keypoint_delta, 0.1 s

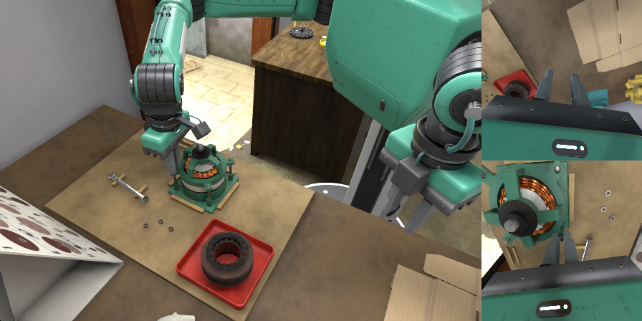R -139 530 529, 0 100 0, -38 0 -92, 9. L 240 385 294, 1 100 0, 46 0 -89, 30. Base. Camera 1446, 1 69 72, 100 -2 0

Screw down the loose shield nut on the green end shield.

R500500500506500514495500486 L500500500 B500500500
